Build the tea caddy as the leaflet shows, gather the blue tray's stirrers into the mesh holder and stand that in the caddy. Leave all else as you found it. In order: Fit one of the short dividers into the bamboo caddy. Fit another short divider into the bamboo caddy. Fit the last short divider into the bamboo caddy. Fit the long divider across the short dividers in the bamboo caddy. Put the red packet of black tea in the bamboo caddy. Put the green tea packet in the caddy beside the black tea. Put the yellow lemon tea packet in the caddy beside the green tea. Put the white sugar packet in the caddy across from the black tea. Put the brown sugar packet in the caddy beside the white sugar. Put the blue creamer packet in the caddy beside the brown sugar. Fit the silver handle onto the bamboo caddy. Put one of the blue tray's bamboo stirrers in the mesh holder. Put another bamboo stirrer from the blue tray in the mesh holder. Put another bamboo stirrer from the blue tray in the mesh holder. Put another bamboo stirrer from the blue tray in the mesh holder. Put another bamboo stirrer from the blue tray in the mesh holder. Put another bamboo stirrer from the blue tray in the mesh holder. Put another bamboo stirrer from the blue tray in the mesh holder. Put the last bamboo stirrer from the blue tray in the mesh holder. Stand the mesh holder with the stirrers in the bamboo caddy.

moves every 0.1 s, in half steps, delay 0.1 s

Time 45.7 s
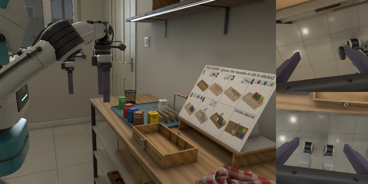C512 R466550467500600500530500404128e452495394 L403565564500600500530500405128e330514563

hold
R500496500 L500496500
R500488500e500488500 L500488500e500488500
R500478500e500476500 L500478500e500476500
R500468500e500466500 L500468500e500466500
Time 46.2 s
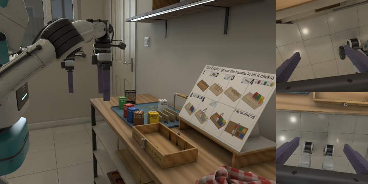C512 R466547467500600500530500404128e452492394 L403562564500600500530500405128e330511562

R500458500e500460500 L500458500e500460500
R500448500e498456501 L500448500e502454499
R500450500e498456501 L500450500e502454499
R500458500e500458500 L500458500e500458500
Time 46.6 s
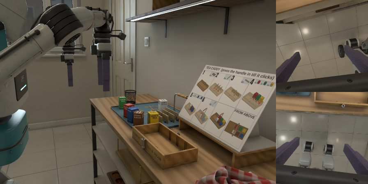C512 R466538467500600500530500405128e452485394 L403552564500600500530500405128e330504562

R500462500e500460500 L500462500e500460500
R500460500e500462500 L500460500e500460500
R500462500e500462500 L500462500e500462500
R500462500e500462500 L500462500e500462500
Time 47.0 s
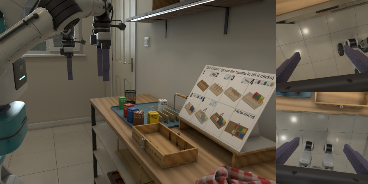C512 R466529467500600500530500404128e452476394 L403543564500600500530500405128e330495562

R500462500e500462500 L500464500e500462500
R500462500e500460500 L500462500e500462500
R500462500e500460500 L500460500e500460500
R500460500e500460500 L500460500e500460500
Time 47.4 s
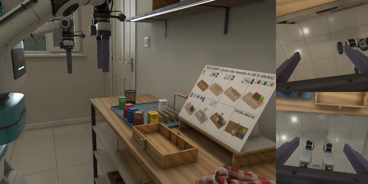C512 R466520467500600500530500405128e452467394 L403535564500600500530500405128e330486562

R500460500e500460500 L500460500e500460500
R500460500e500460500 L500462500e500460500
R500462500e502462499 L500464500e500462500
R500464500e502462499 L500462500e500462500
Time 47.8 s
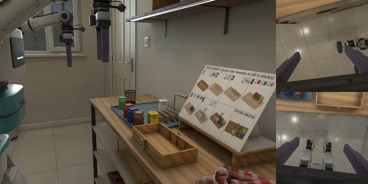C512 R466511467500600500530500405128e452458394 L403526564500600500530500405128e330477562

R500464500e502462499 L500464500e500464500
R500470500e502462499 L500470500e499468503
R500482500e503472498 L500482500e499478503
L500492500
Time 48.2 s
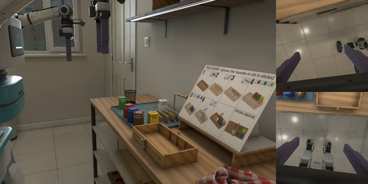C512 R466504467500600500530500404128e452450394 L403519564500600500530500405128e330469562

hold
R500498500
hold
R500498500
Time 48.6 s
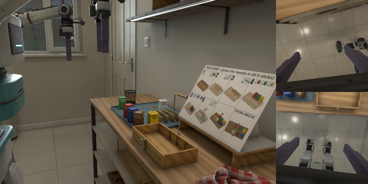C512 R466504467500600500530500404128e452448394 L403518564500600500530500405128e330468563

hold
hold
L497498502502500499500
L492496503
L487492506504500499500e487494492
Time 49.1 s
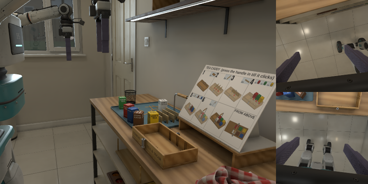C512 R466504467500600500530500404128e452448394 L402518564501600501530501405128e329468563

L484490508506500498500e481492489
L481490508506500498500e475494488
L476490511506500498500e472496487
L472490512508500497500
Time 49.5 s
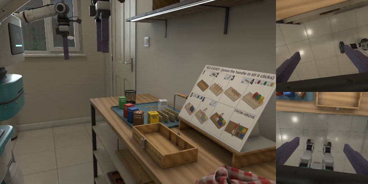C512 R466504467500600500530500405128e452448394 L398516566502600505530505405128e324467560

L469492511507500496500
L466492510507500496500e463508481
L465494509505500497500e462514482
L462500508504498495500e461518480
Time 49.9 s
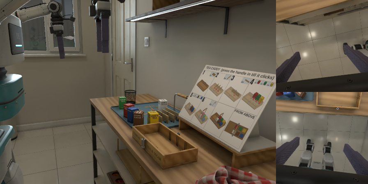C512 R466504467500600500530500404128e452448394 L391514568505599510530508405128e317468557

L464504507504498495500e458524480
L464506504503498493500e460528479
L467510500500500493500e463534481
L470512498498500494500e467536483
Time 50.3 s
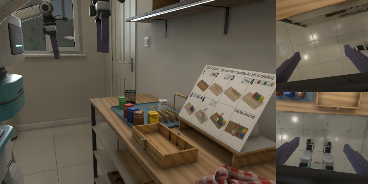C512 R466504467500600500530500405128e452448394 L383515570511599512532508406128e307473552

L475516495498500494500e470538484
L479518494497500492500e473542484
L484518494497500492500e478538485
L489518491497502492500e481536486
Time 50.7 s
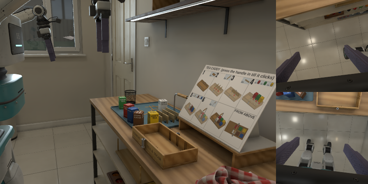C512 R466504467500600500530500404128e452448394 L378520568518598510532504405128e299484547

L493518490498502494500e487538492
L494516492497502495500e491534494
L497512492497502495500e495528496
L498508494498502497500e494516494
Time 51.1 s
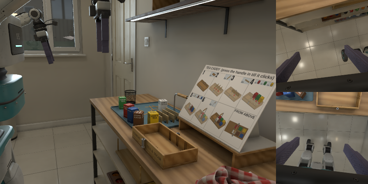C512 R466504467500600500530500405128e452448394 L377523566523597508530501405128e297492545

L499506496e496510498
hold
L500500500500500500500
hold
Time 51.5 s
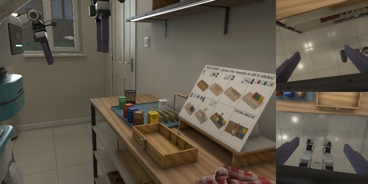C512 R466504467500600500530500404128e452448394 L377524566523597508530500405128e296493545

hold
B501500501
B507500509
B518500524
R502502503 B530501541
L502502503 B540502554
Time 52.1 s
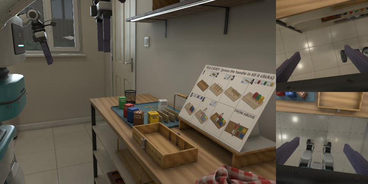C512 R468503471500600500533500406128e457448398 L375524567523597508533500406128e296493543

B546503562
B547503565
R498500501 B545503563
B540502555
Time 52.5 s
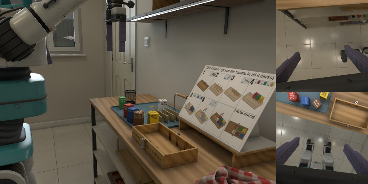C512 R478504502500600500552500414128e484448431 L367524576521597513552500415128e294493535

B531501543
B520501528
R499498496 B509500510
L499498498 B508500491
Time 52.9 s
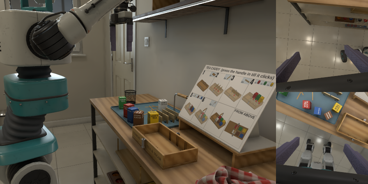C512 R481504519500600500561500421128e493448446 L362524580519597515561500421128e294493532

B518500472
R506502501 L507500503500500500500 B532499455
R509504503 L511504505 B542498445
B545498443
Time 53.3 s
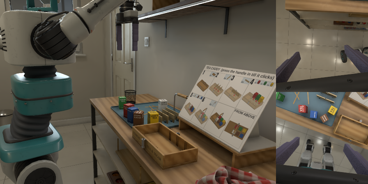C512 R491503516500600500555500416128e499448443 L378524587521597514555500417128e307493544

R501500497 B540498449
B530498461
B516499478
L494498499 B503500491
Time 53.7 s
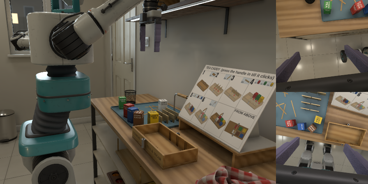C512 R518504509499600500540500409128e512448435 L418524597522597510541500409128e340493568

R491496501 B497500488
R494498502 B496500475
R504500499 B497500460
B496500447
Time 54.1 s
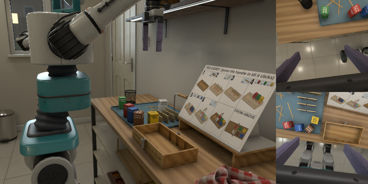C512 R518504505500600500537500407128e510448431 L422524597523597509537500407128e343493570

R501500497 L502500499 B496501438
B495501433
R500500500 B495500430
L502500499 B495500429
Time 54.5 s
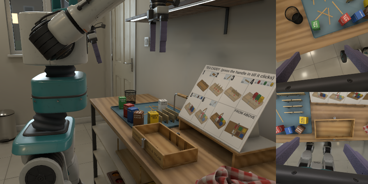C512 R522504485500600500519500402128e501448414 L445524593524597505519500402128e362493581

B495500431
B495501437
B495501446
L499500503 B496500457
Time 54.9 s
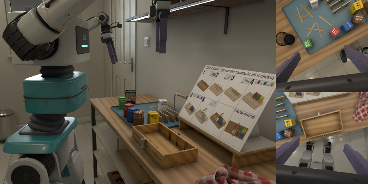C512 R522504461500600500498500400128e486448396 L469524583525597500498500400128e386493589

B498500469
L498500501 B499500483
R501500504
hold
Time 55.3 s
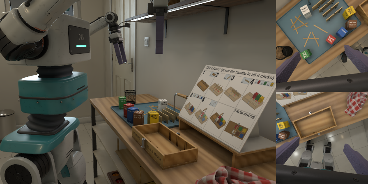C512 R520504450500600501488501401128e478448389 L480524577524597497488500401128e398493591

L498500501
hold
hold
hold
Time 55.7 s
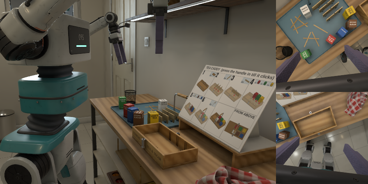C512 R520504451500600500488500401128e478448390 L480524578525597497488500401128e397493591

R488500482 L513498494499506498460e508486502
R477500458 L531498485501516497460e516474506
R468500440 L552522473499524496460
R461500430 L568550465498530494500
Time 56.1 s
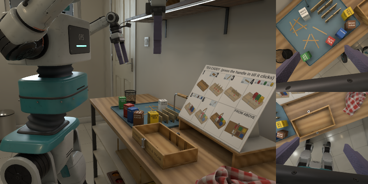C512 R518504446500600500488500401128e476448385 L483524576525597496482500402128e399490592

R459500427 L573564461497534492500
R458498425e460502426 L571568458497536492460
R456498423e455502429 L568568458497536492460
R455500424e455508432 L568570458497534492460
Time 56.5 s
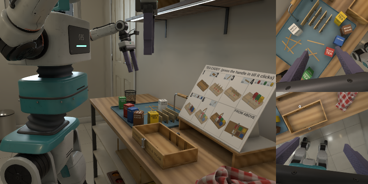C512 R509504430501600501488501401128e469448367 L498537568527595487458499409069e409490596

R458500425 L565570457497534492477
R458500425 L562572456497534492500
R458500425 L561574455496534493500
R458500425 L558576457496536493500
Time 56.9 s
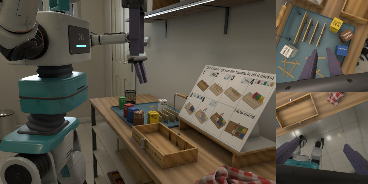C512 R499504413501600501488501401128e458452352 L512553558526594477435500424026e424491598

R458500425e444524448 L553578458496536493500
R458500425e442526452 L548582461494534494500
R458498425e441532455 L540584466494532494500
R458500425 L528582474495530496500
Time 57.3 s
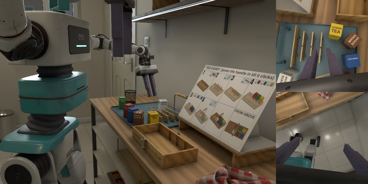C512 R489504397501600501488501401128e445458339 L524570548522592466417499444026e441494598

R456500426 L516566485498524497500
R456500426 L506544494498516497500
R461500430 L502522499
R465498437e445524481
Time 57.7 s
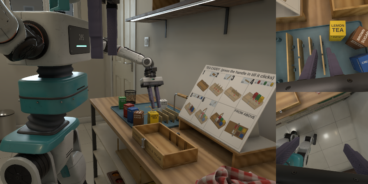C512 R480504380500600501488501401128e432468330 L528585544517590460408500461026e451498596

R468498444e437502491
R471498449e438494498
R480500466e457496500
R492500484
